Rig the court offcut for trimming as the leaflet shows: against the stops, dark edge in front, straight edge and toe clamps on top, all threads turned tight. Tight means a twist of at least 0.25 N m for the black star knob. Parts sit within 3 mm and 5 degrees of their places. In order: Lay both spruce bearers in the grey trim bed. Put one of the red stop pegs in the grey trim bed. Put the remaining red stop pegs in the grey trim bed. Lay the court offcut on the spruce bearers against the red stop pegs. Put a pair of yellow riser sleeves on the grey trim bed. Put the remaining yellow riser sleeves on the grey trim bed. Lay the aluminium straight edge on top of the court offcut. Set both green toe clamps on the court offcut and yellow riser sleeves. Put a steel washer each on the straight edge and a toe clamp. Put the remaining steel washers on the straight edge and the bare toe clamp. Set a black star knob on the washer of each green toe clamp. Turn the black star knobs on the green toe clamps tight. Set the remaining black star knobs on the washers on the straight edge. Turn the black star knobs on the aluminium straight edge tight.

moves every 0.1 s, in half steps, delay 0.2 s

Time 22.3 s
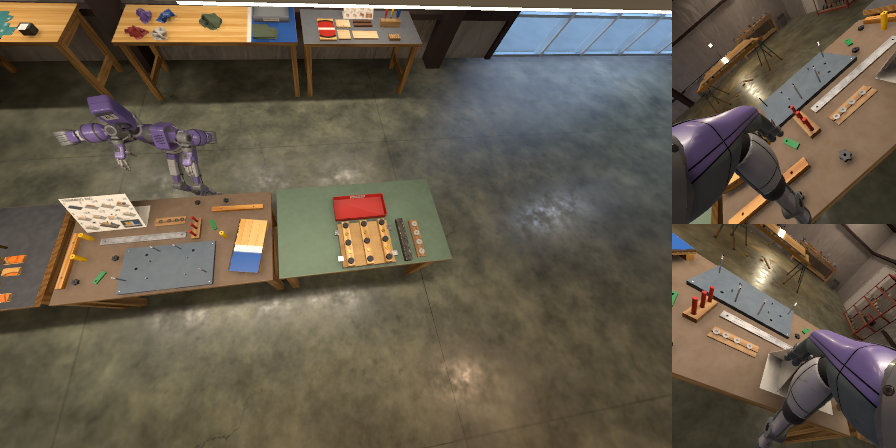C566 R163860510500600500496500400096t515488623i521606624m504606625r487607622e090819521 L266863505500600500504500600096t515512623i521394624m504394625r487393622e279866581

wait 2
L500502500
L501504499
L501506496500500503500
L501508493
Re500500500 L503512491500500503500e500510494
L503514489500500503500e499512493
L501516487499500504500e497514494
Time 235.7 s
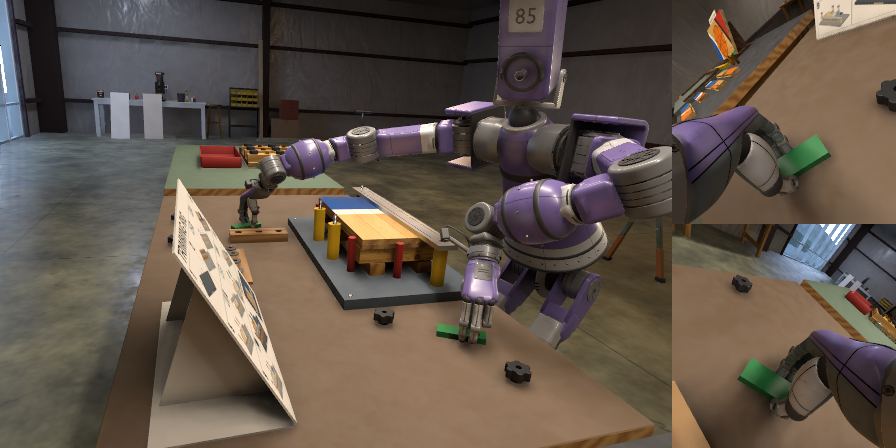C517 R435610607498600502435497576028t515525625i524568626m506568626r490540566e523541606 L571610449499600497525503597028t515476625i524433626m506433626r490460566e625529427

Rt502518495i499492498m500493498 Lt502480494i499508498m500508497
Rt501518495i499489497m500490497r500500497 Lt502481495i499510498m500509498r500500497
Rr500500497 Lr500500497
Lm499509497
Rr500500497 Lr500500497
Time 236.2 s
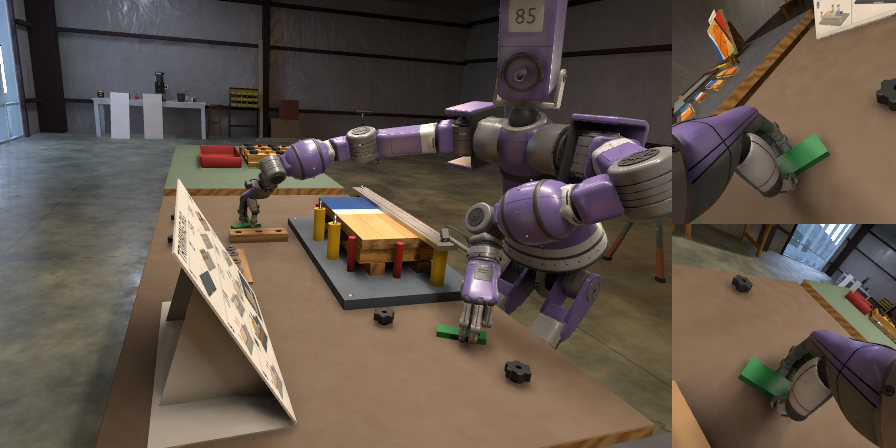C517 R435610607498600502435497576027t516527624i524569625m506570625r490540563e523541606 L571610449499600497525503597027t515473624i524431625m507431625r490460563e625529427

hold
R500496500t502518495r500501497 L500498500
R500476497500496500500 L497480502500502500500r500499498
R500454493500488500500 L489458506498508501500
R498442481500468500500r500501498 L466442521498522501500
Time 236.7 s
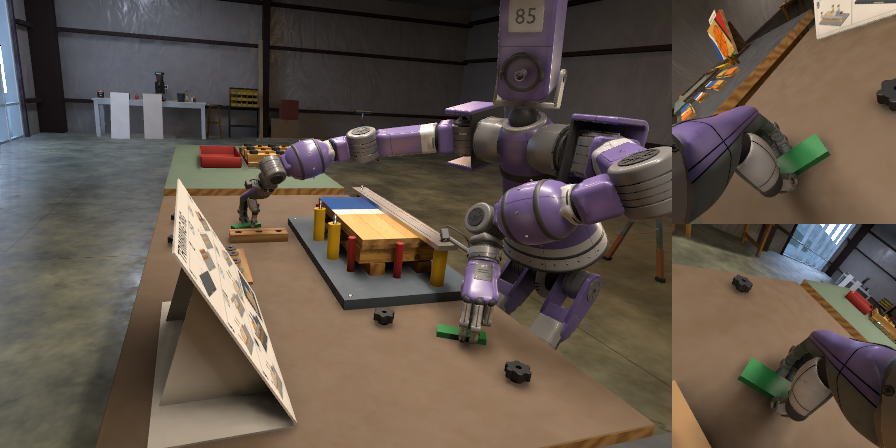C517 R435610607498600502435497576027t515527624i524569625m507569625r490540559e523541606 L571610449499600497525503597027t515474624i524432625m506432625r490460559e625529427

R496444468500450500500 L438436537500538500500r500499499e473456510
R498452457500438500500 L414438549500552500500e459456518
R501458452500434500500r500501499 L404442555500560500500e459456518
R508460451500432500500e517480540 L401446562500564500500r500499499
R516462451500432500500 L408446567500564500500
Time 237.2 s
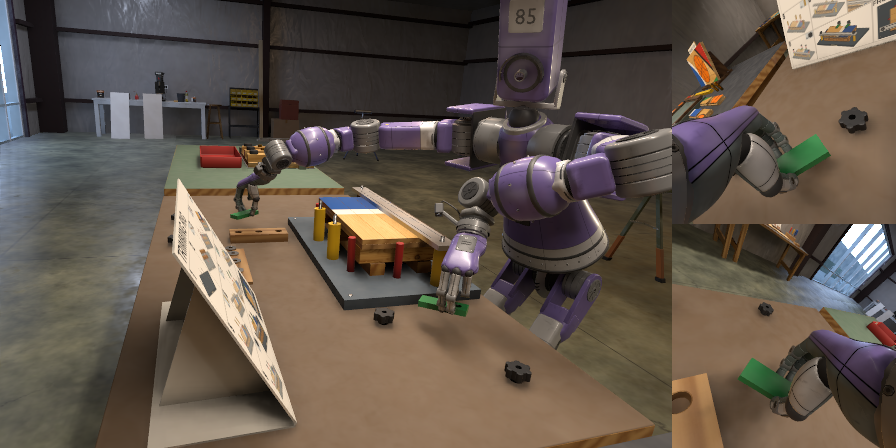C517 R435597601497600502414497551027t515527624i524569625m507569625r490542556e526534616 L559596455498600497548504588027t515474624i524432625m506432625r490458557e621521429

R522460449497432500500 L411442572501564502500
R529466446499432498500 L418448577501564502500
R536462448500434500500 L421446582501564502500
R543464450500434500500 L427448582501564502500e461472532
R551464452499432498500 L432456583501564502500
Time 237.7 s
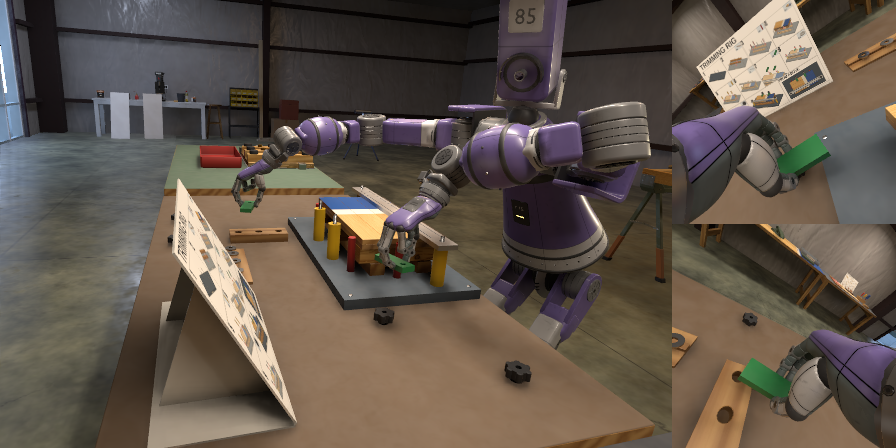C517 R439587587496600500400496492027t515527624i524569625m507569625r490543555e531530626 L535582473497600498588503547027t515474624i524432625m506432625r490457556e610512435

R558464454499434498500 L441466584501564502500
R563464458499434498500 L448478584501564502500
R570462460499432498500 L453486588501564502500
R578464467500432497500 L461492584502564499500e454510539
R581466474500434497500e511490514 L468492581502562499500
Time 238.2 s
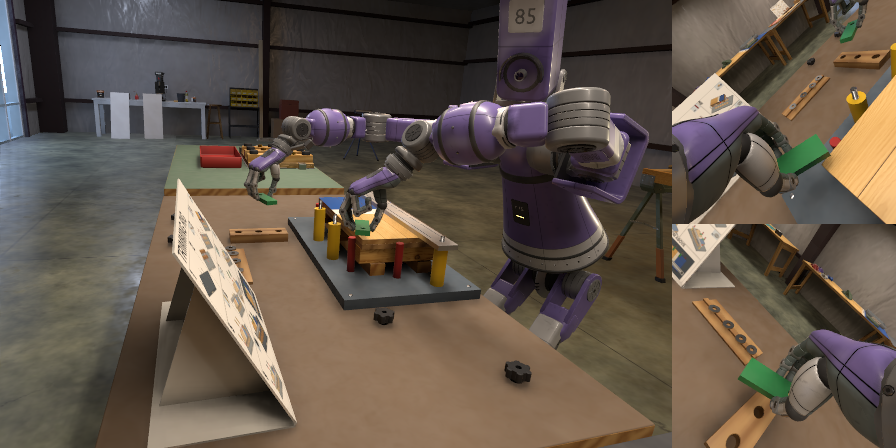C517 R453577575496600498423496437027t515527624i524569625m507569625r490543555e535529632 L518572496497600500599503490027t515474624i524432625m506432625r490457556e599508444

R586468478499432496500e514488515 L474490579501564502500
R588468484498432497500 L480488577501564502500
R591480492500432497500 L488494571500566500500
R594486499500432497500 L492490569501566502500
R595496506500432497500 L495494564501566502500
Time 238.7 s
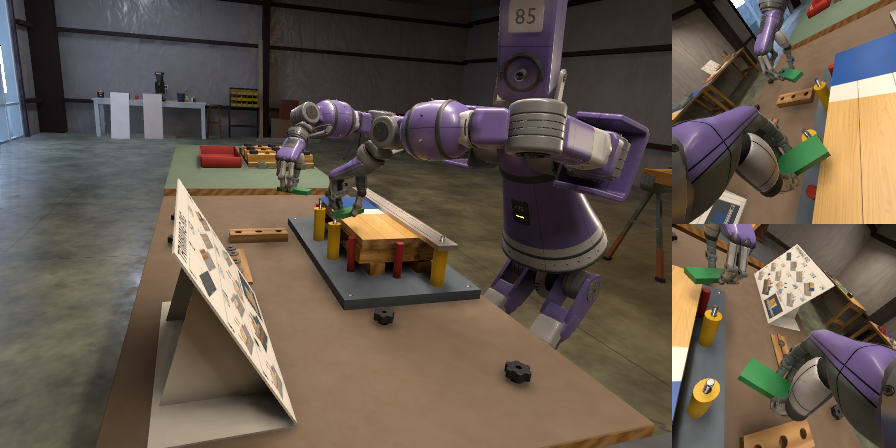C517 R474568568498600497473496404027t515527624i524569625m507569625r490543555e539527636 L510569517498600502578503438027t515474624i524432625m506432625r490457556e587514454

R587504510500438497500 L496496555501560502500
R562518509502454496500 L500510540498544501500
R535530504502474496500 L500522523498524501500
R514522502 L500520507
R506510501500498497500
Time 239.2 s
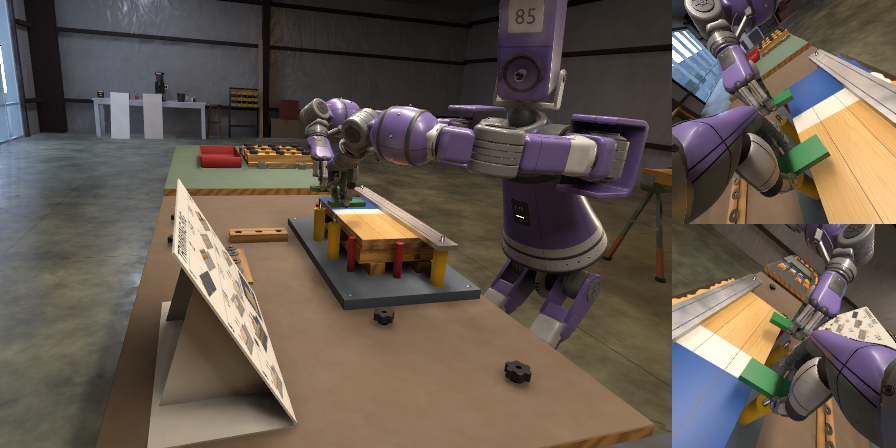C517 R496568569499600496528497404027t515527624i524569625m507569625r490543555e542528640 L509568533499600503535504407027t515474624i524432625m506432625r490457556e577525468

L502500499500500500500
hold
hold
R500500500498500501500
R503504500496500508500 L503504500497500510500
R507508502495500516500 L505508504493500518500e510488480
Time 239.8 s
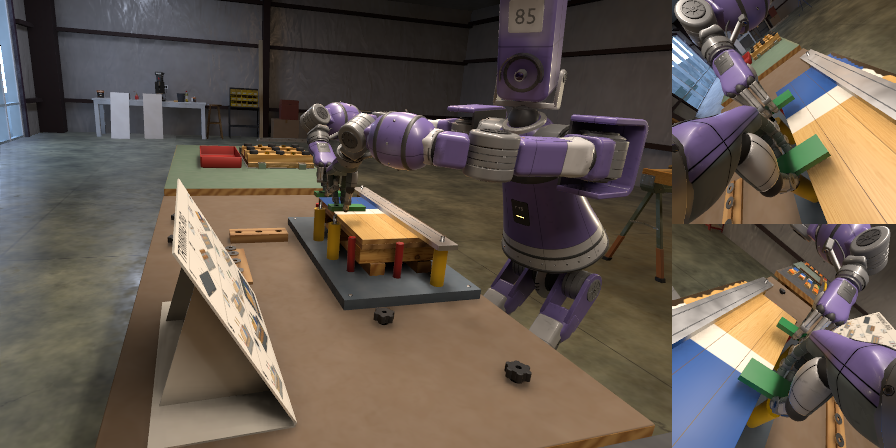C517 R498571570501600497532497405027t515527624i524569625m507569625r490543555e542528640 L509571534499600503532503405027t515474624i524432625m506432625r490457556e576527469

R510510503494502522500 L507508502492500519500t501481494e512484479
R510510503492502523500 L508508504492500519500
R508510504493500518500 L507510502495500516500
R504510502 L504510502
R500510500 L502510499
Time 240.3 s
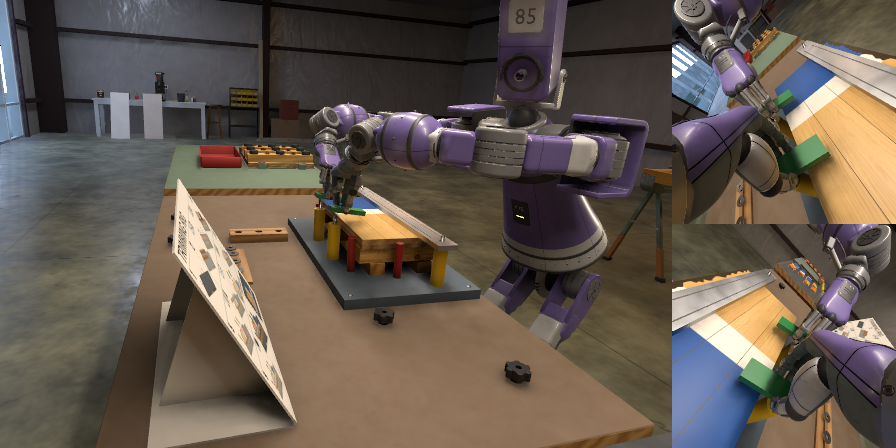C517 R499573570486599492531497405027t515527624i524569625m507569625r490543555e548528645 L509573534486599498531502405027t515474624i524432625m506432625r490457556e578524465

R497508500 L500506500
L497504500
R497500500
R496498498 L497500500
R496500498 L494498499
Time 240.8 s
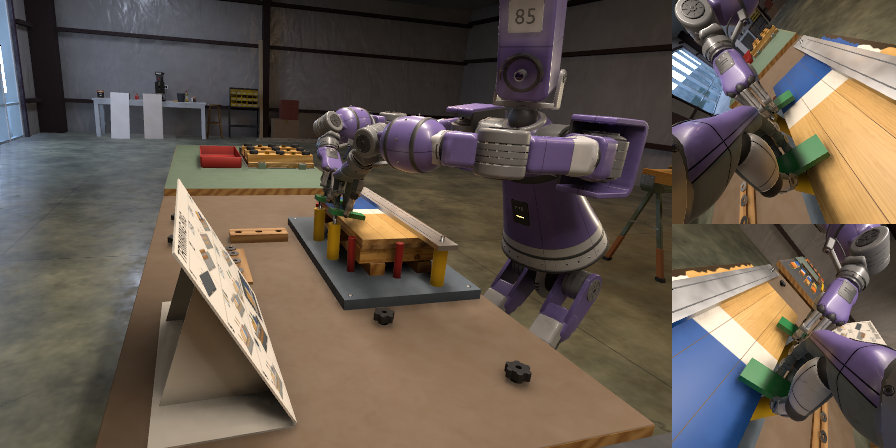C517 R499575570483598490532496405027t515527624i524569625m507569625r490543555e550528646 L509575534482598497531503405027t515474624i524432625m506432625r490457556e579525464

R496500498500500497500 L493500498500500497500
R496500498503500490500 L496500498503500490500
R496500498505500484500 L496500498504500485500
R494500499506500481500 L496500498506502481500
R494500499507500480500 L494500499507502480500
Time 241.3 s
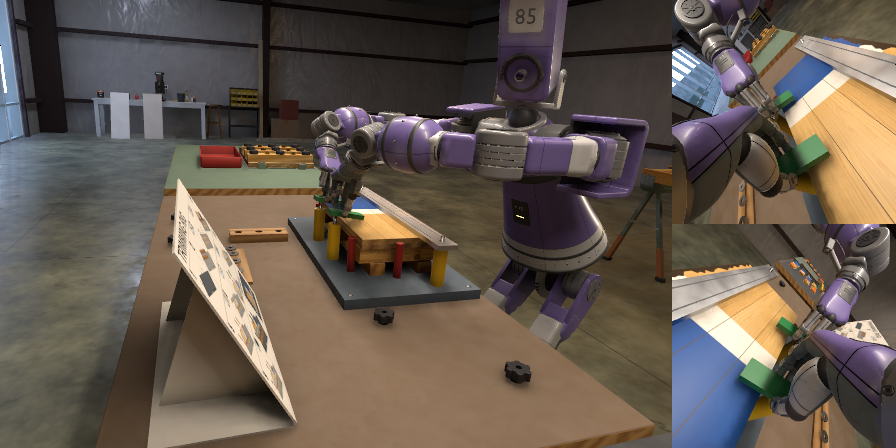C517 R498575570486599491532496405027t515527624i524569625m507569625r490543555e548528645 L509575534485599498531503405027t515474624i524432625m506432625r490457556e578526465

R496500498507498482500 L496502498506500481500
R499502498505498486500 L496502498505500486500
R500506500502500493500 L499506498502500493500
R500510500 L500510500
R500512500 L500512500i498511497m500508498
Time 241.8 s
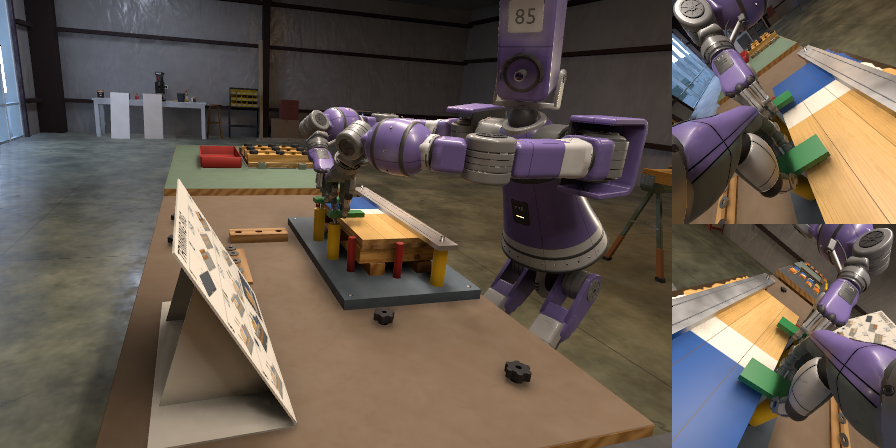C517 R498575569502600496532496405027t516527624i524569625m507569625r490543555e542529640 L508575534501600503531503405027t515474624i524432625m506432625r490457556e575529471

R500512500 L500512500
R500512500 L500512500
R500512500 L500510500
R500512500 L500510500
R500508500 L500508500
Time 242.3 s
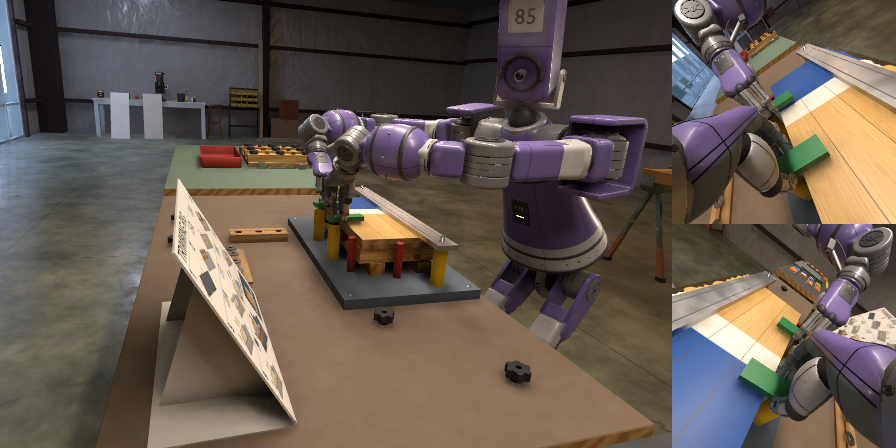C517 R498578570503600497532496405027t516527624i524569625m507569625r490543555e542530639 L508578534502600503531503405027t515474624i523432625m506432625r490457556e575531471

L500506500
hold
hold
hold
Rt501514496i499493498m499494498 Lt500486497i499508498m500506498
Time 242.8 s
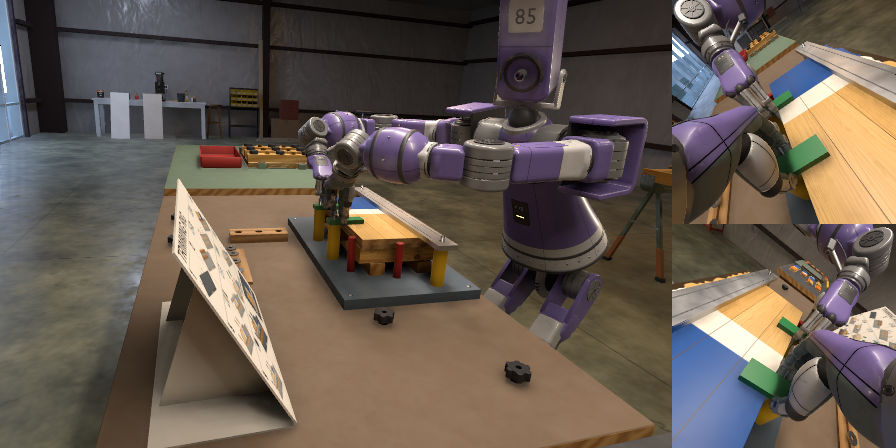C517 R498580570503600497532496405027t516527624i524569625m507569625r490543555e542530639 L508580534502600503531503405027t515474624i523432625m506432625r490457556e575532471

Rt500505499i500498500m500498500 Lt500495499i500503499m500502499
Rt500499500i500501500m500501500 Lt500501500i500499500m500499500
Rt500499500i500501500 Lt500501500i500498500
Rt500498500i500502500m500502500 Lt500501500i500498500m500498500
Rt500498500i500502500m500502500 Lt500502500i500498500m500497500
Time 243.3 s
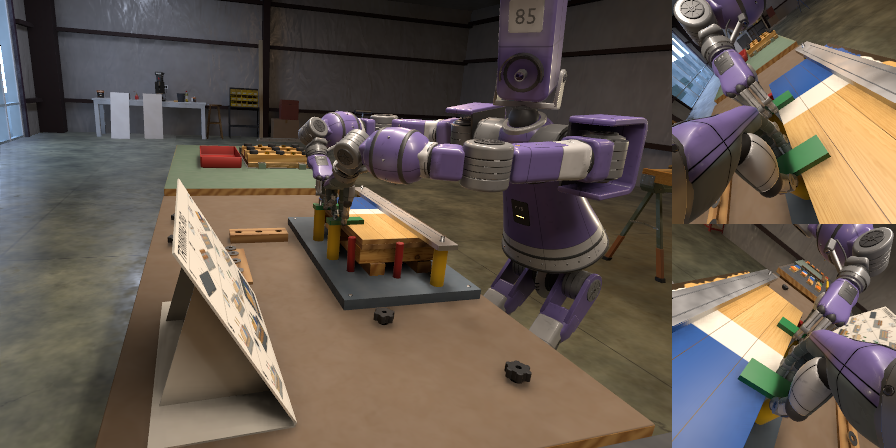C517 R498580570503600497532496405030t516525624i524570625m507570625r490543555e542530639 L508580534502600503531503405030t515475624i523431625m506431625r490457556e575532471

Rt500494500i500505500m500506500r500499502 Lt500506500i500495500m500494500r500501502
Rt500494500m500505500r500499505 Lt500506500i500494500r500501505
Rt500495500r500497506 Li500496500r500501505
Rr500498506 Lr500501505
Ri500501500r500499505 Lr500501505
Rr500500504 Lr500501505
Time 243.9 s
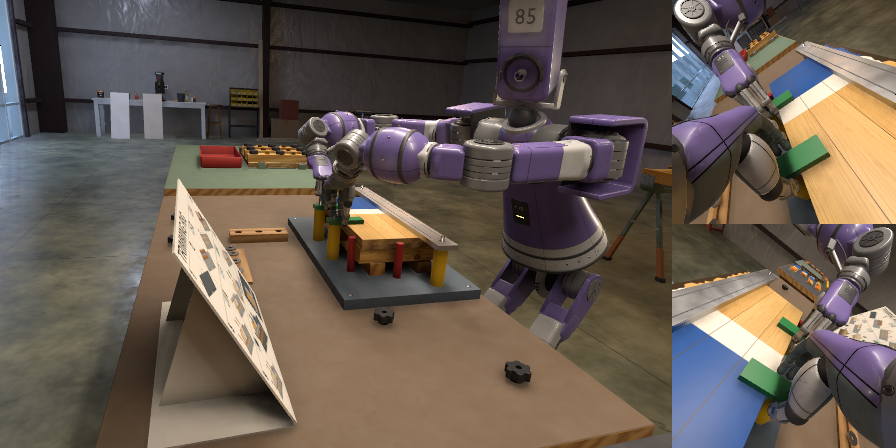C517 R498580570503600497532496405042t515519624i524575625m507576625r490541560e542530639 L508580534502600503531503405042t514481624i523424625m506424625r490458560e575532471

hold
Rr500500502
hold
R500496500 L500496500
R500476500 L500482500e500482500
R495454496500504500500 L500462500
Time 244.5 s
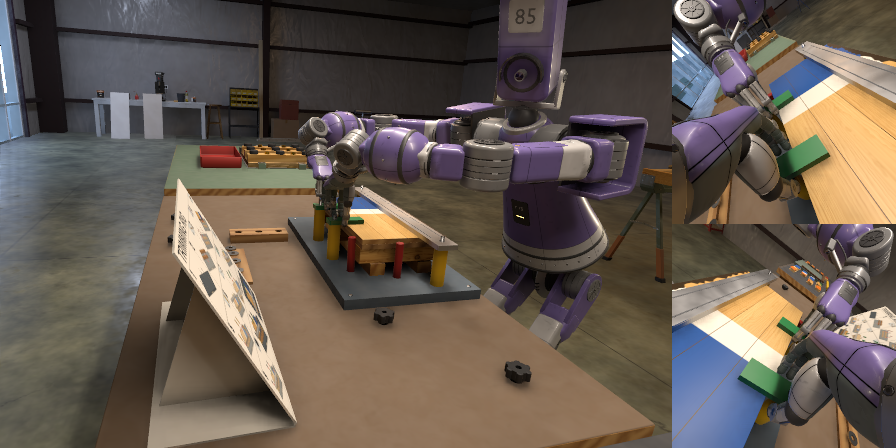C517 R498580570503600497532496405043t515518624i524576625m507576625r490540566e542530639 L508580534502600503531503405043t514482624i523424625m506424625r490460566e575532471

R474444482500518500500 L500440500
R451452464502536499500 L500432500
R431480452500552500500e475492474 L499438498
R419516446501562502500e470496467 L500456500
R415536446501564502500e470502463 L500476500
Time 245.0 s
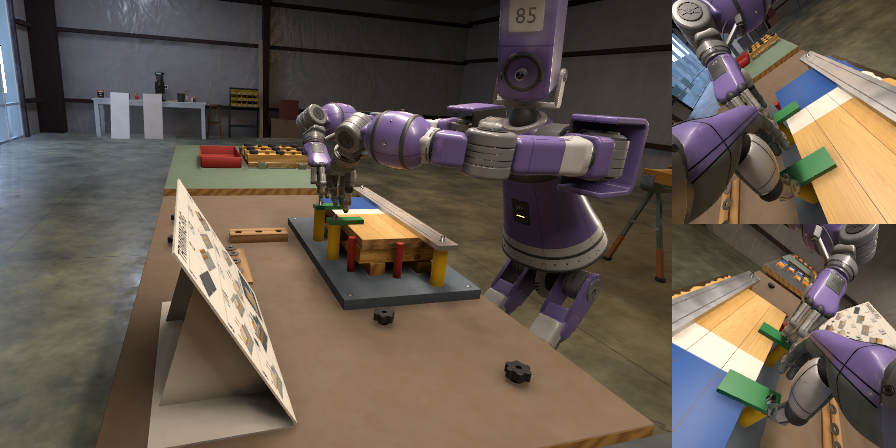C517 R492570566503600497519496402043t515518624i524576625m507576625r490540566e539528637 L508569534502600503531503405043t514482624i523424625m506424625r490460566e575525471

R412542446501566502500e468506457
R413542448500566503500e468504454
R416546448500566503500
R416544451501566502500
R417544452501566502500
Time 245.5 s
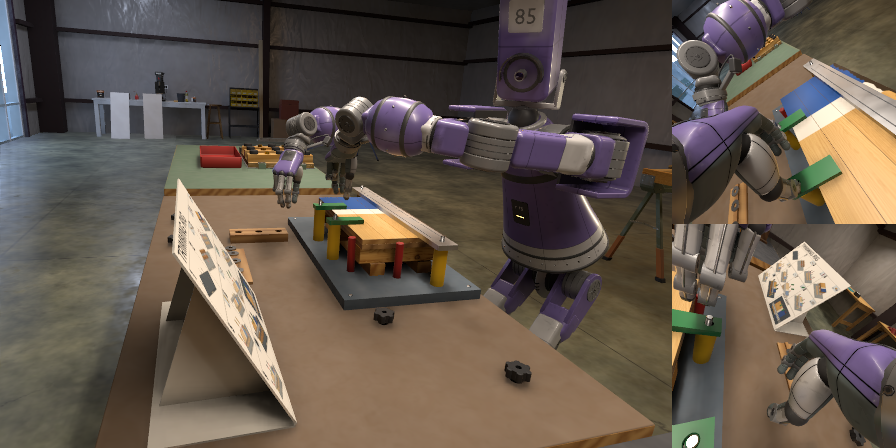C517 R471577552501600497463498407043t515518624i524576625m507576625r490540566e531529626 L508563534502600503531503405043t514482624i523424625m506424625r490460566e575522472

R418544454502566503500
R420546457502566503500
R423546458501564502500e474508399
R428548461501560502500
R451546474502542503500
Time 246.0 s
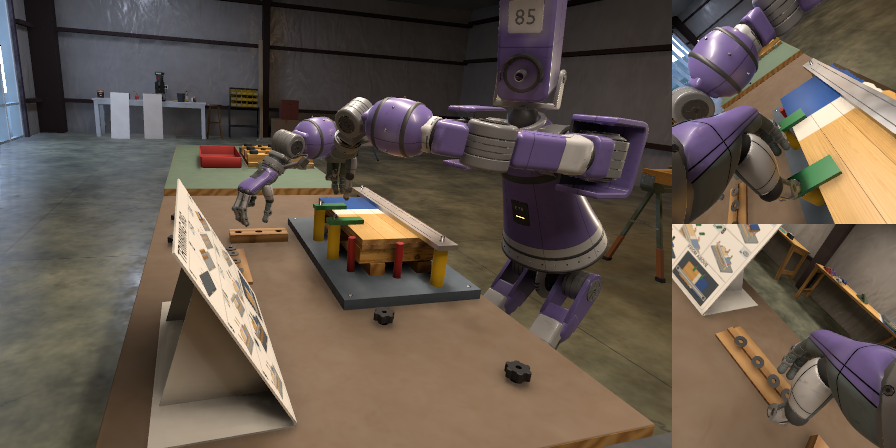C517 R450588540500600498418499443043t515518624i524576625m507576625r490540566e522531607 L508563534502600503531502405043t514482624i523424625m506424625r490460566e575523472

R477546490501522502500
R490528500
R497510500501502502500
hold
R500500500
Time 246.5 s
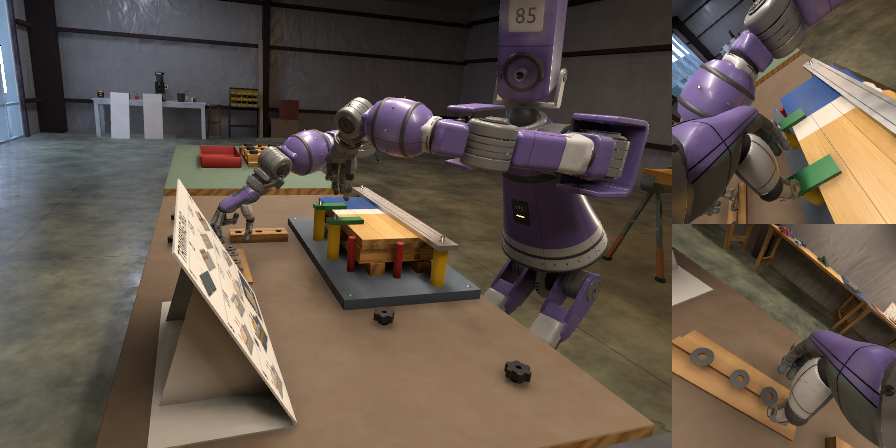C517 R439598534499600499404499471043t515518624i524576625m507576625r490540566e520535589 L508563534502600503531502405043t514482624i523424625m506424625r490460566e575522472

hold
hold
hold
hold
R498500501
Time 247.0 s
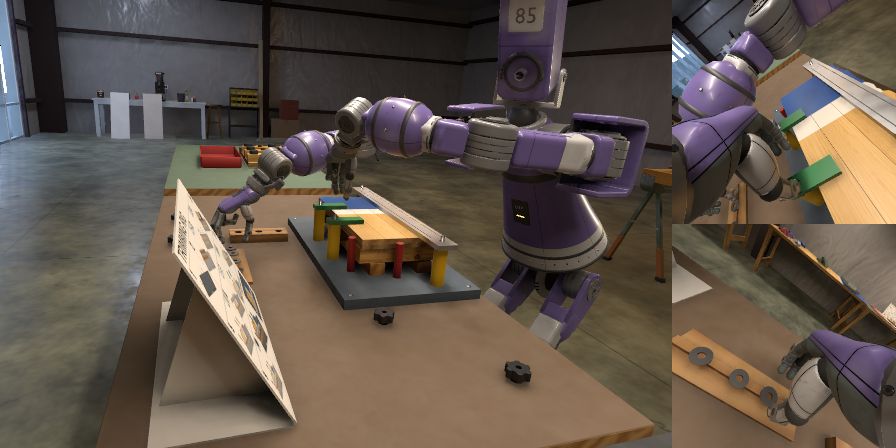C517 R439598534498600499404498471043t515518624i524576625m507576625r490540566e520535589 L508563534502600503531503405043t514482624i523424625m506424625r490460566e575522472

hold
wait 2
R503520498
R503540498t500501500i500498500m500498500
R503550498t500504500r500500499
R500540500t500501500r500501500
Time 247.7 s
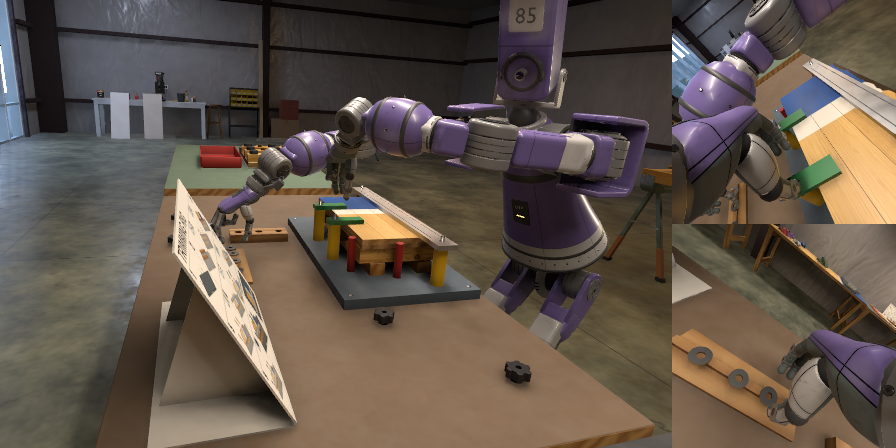C517 R439599534498600499404498471043t515518624i524576625m507576625r490540566e520536588 L508563534502600503531503405043t514482624i523424625m506424625r490460566e575522472

R500524500t500504500i500498500m500498500
Rt499499500i500499500m500500501r500500501
R500502500i500501500
Rt500501500i500498500m500498500
Rt500508500i500492500m500491499
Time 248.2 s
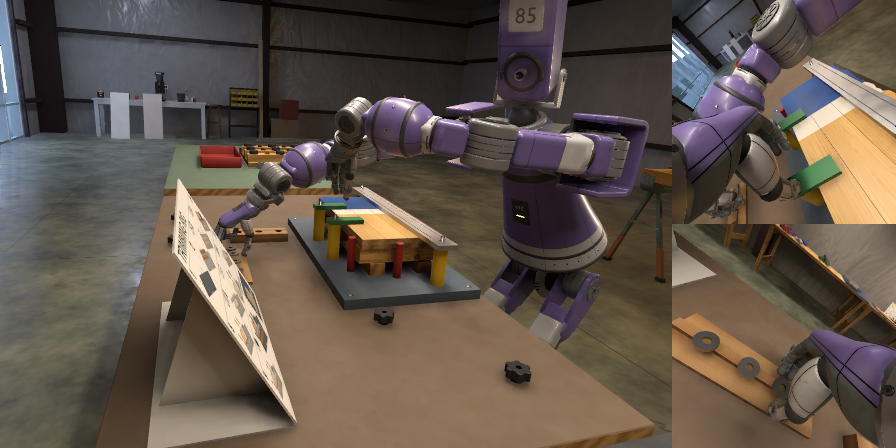C517 R439608534498600499404498471038t515521624i524573625m507574625r490541566e520540586 L508563534502600503531503405043t514482624i523424625m506424625r490460566e575522472

Rt500511500i500488500m500487499
Rt500511500i500489500m500490500
R500500500t500502500i500499500m500499500r500500499
Rt501508498i499499499m499499498r500500497
Rt501513496i499497498m499496497
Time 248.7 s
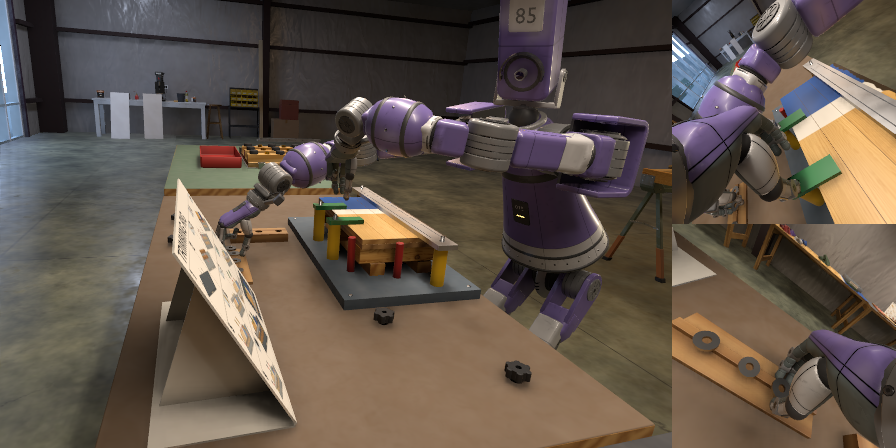C517 R439608534498600499404498471024t515526625i524565626m507565626r490540567e520540586 L508563534502600503531503405043t514482624i523424625m506424625r490460566e575522472

Ri499495498r500500497
Rt501513497i499491498m500492498r500500497
Rr500500497
Rr500500497
Rr500500497
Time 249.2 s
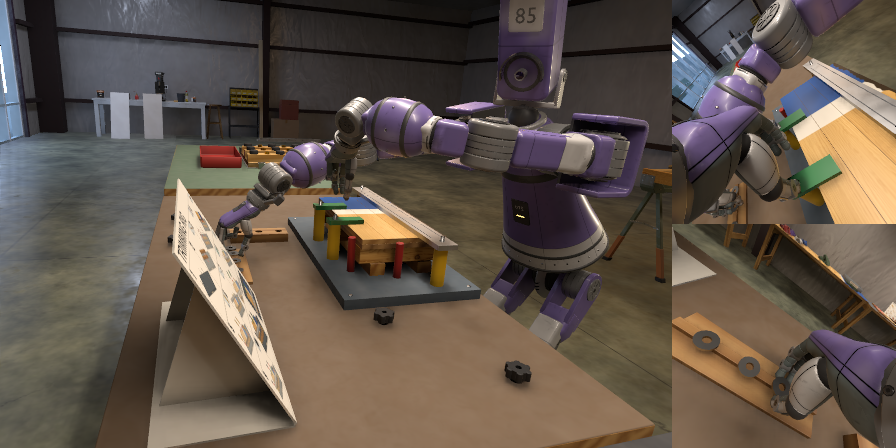C517 R439608534499600499404498471022t515529624i524566625m506565625r490540563e520540586 L508563534502600503531503405043t514482624i523424625m506424625r490460566e575522472

hold
Rt501514496i499493498m500494498r500501497
hold
R502500499
Rr500501499
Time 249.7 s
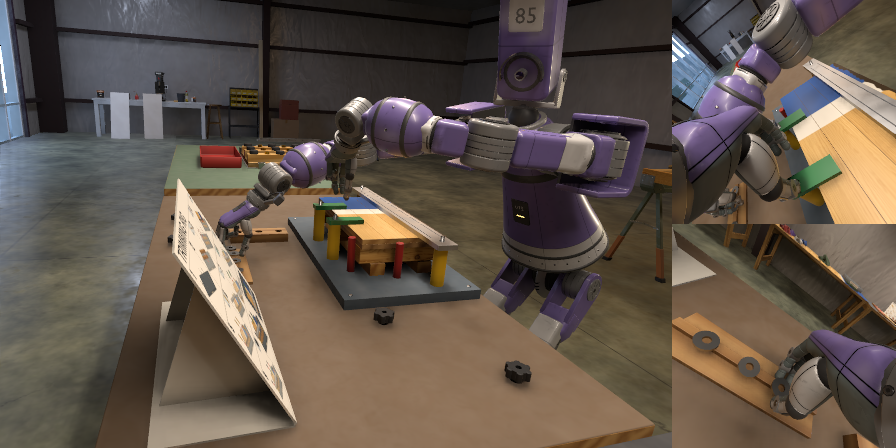C517 R439608534499600499404498471022t515528624i524565625m506564625r490541558e520540586 L508563534502600503531503405043t514482624i523424625m506424625r490460566e575522472

hold
R499500498
Rr500501499
hold
R500488500
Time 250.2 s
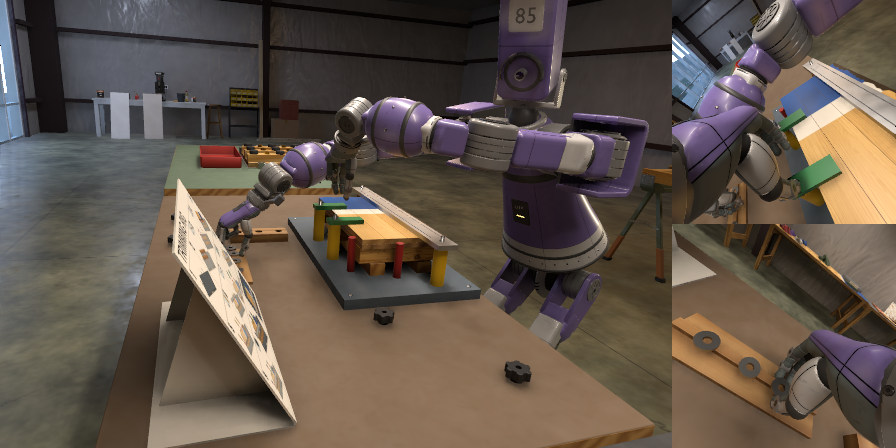C517 R439608533498600499404498471021t515528624i524565625m506564625r490542556e520540586 L508563534502600503531503405043t514482624i523424625m506424625r490460566e575522472

R501464502
R500434500e496462518
R500410500e494450519
R500410500e498454517
R500430500
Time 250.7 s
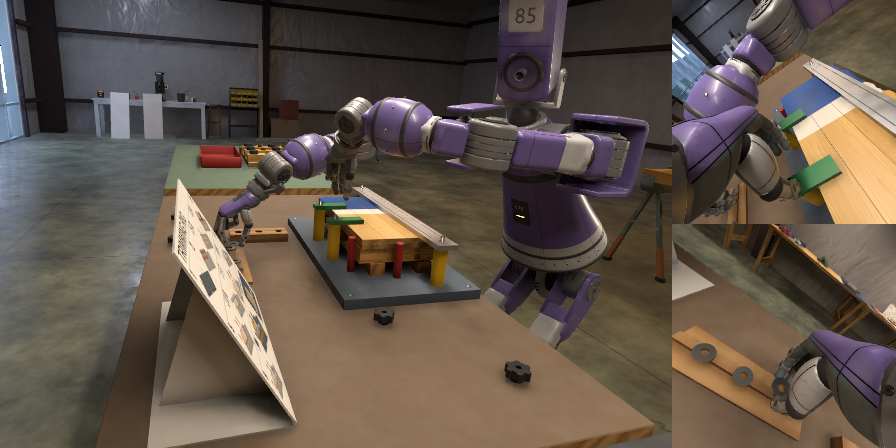C517 R439598533498600499404498471021t515528624i524565625m506564625r490543556e520536588 L508563534502600503531503405043t514482624i523424625m506424625r490460566e575522472

R500456500
R500482500
R500496500
hold
hold
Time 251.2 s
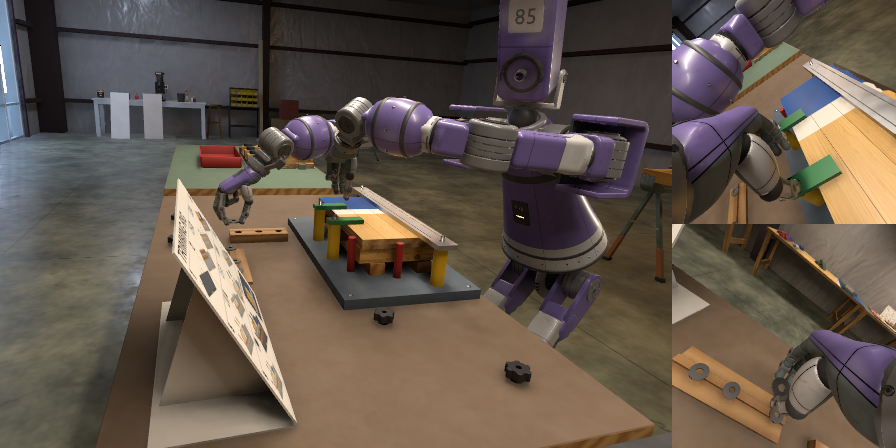C517 R439585533498600499404498471021t515528624i524565625m506564625r490543556e519529591 L508563534502600503531503405043t514482624i523424625m506424625r490460566e575522472

B500499499
B501494495
B502488489
B504481483
B505475478
B505470474
B505467470
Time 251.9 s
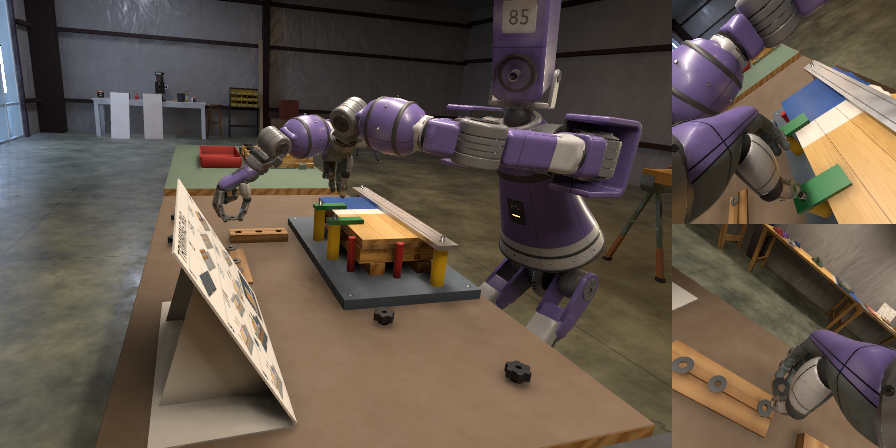C517 R436585542498600500403498474021t515528624i524565625m506564625r490543556e517529597 L505563540502600503528503404043t514482624i523424625m506424625r490460566e570523477

B506465468
B506464468
B506464468
B506466469
B505469472
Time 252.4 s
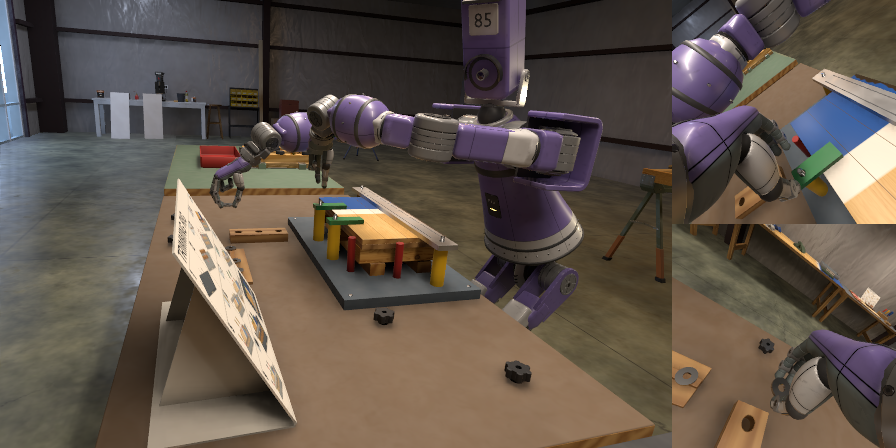C517 R425585578498600500401498484021t515528624i524565625m506564625r490543556e512529624 L493563568503600503518503402043t514482624i523424625m506424625r490460566e551522498

B505473476
B504478481
Rt500513497 B503484485
B502490491
hold
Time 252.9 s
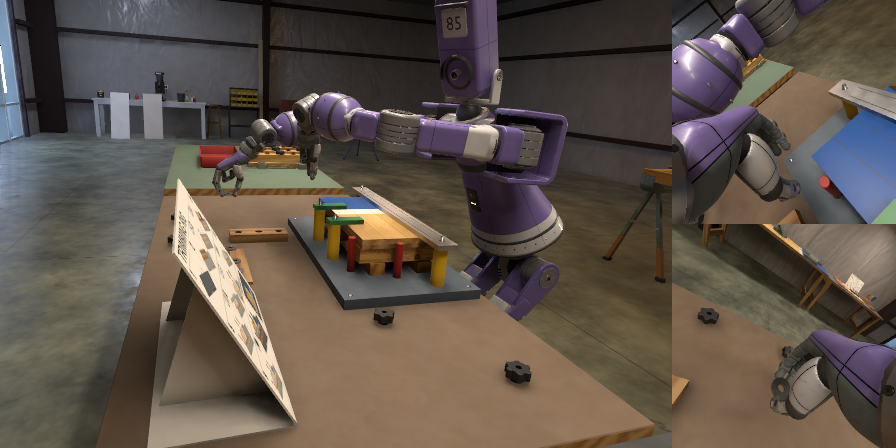C517 R418585611498600500400498494021t515528624i524565625m506564625r490543556e509529648 L485563595503600503508502400043t514482624i523424625m506424625r490460566e536522519

hold
hold
hold
hold
hold
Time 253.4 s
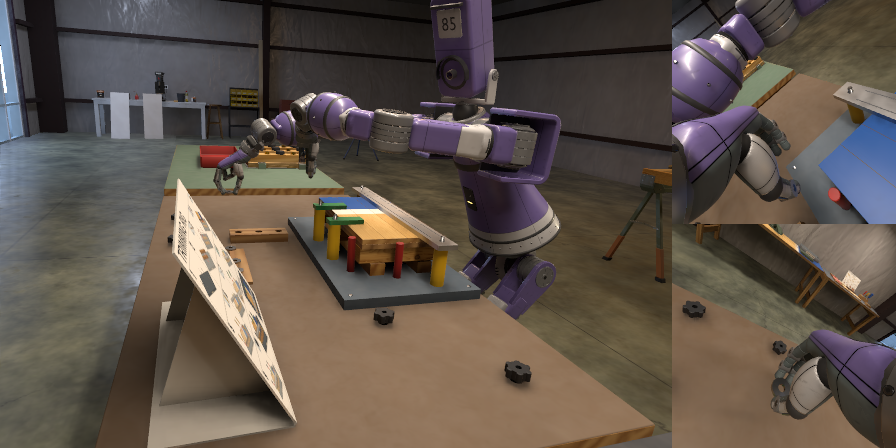C517 R417585615498600500400498496022t514528624i524565625m506564625r490543556e509529651 L484563599503600503506503400043t514482624i523424625m506424625r490460566e534522523

hold
L486508481500486500500
L470518460500470500500
L455528436500454500500
Rt502514496i498493498 L444536422498442501500
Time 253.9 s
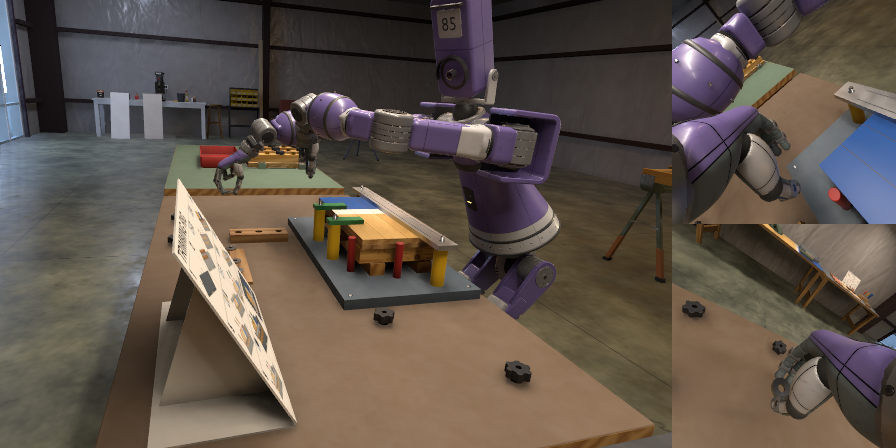C517 R417585616498600500400498496021t514528624i524565625m506564625r490543556e509529651 L483563598503600503510502401043t514482624i523424625m506424625r490460566e534523521

L437540412498436501500e515496446
L437540410500434503500e516490451
L442536409500436503500e514488459
L444538405498436501500
L444540402498436501500
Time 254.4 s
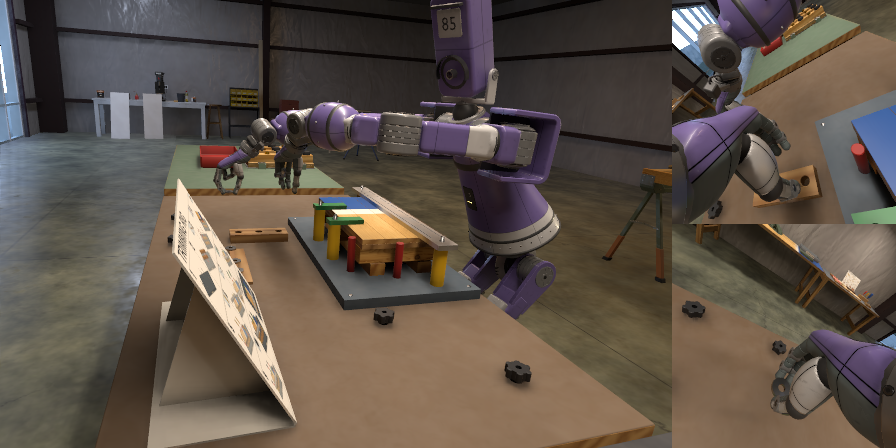C517 R417585616498600500400498496021t515528624i523565625m506564625r490543556e509529651 L469572578501600503558502418043t515482624i523424625m506424625r490460566e537523508

L446540398498434501500
L450538400498434501500
L454538399498436501500e500500497
L458540397498436501500e496500505
L459538396498436501500
